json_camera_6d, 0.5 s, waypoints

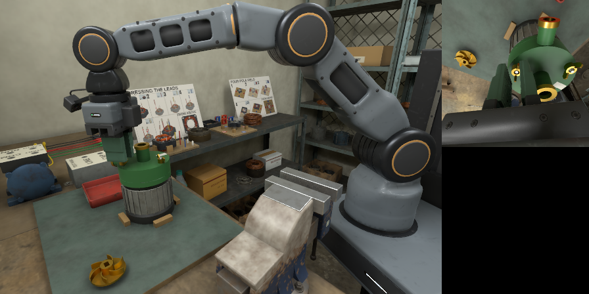R -197 12 487, 2 94 34, 18 -34 92, 15. Base. Camera 1259, -2 -94 -34
{"arm": {"position": [-0.197, 0.012, 0.487], "rotation": [-0.984, -0.039, 0.176, 0.179, -0.336, 0.925], "gripper": 0.015}, "base": [0.000, 0.000, 0.000]}

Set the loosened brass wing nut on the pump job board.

{"arm": {"position": [-0.198, 0.004, 0.484], "rotation": [-0.405, -0.303, 0.863, 0.914, -0.152, 0.376], "gripper": 0.015}, "base": [0.000, 0.000, 0.000]}
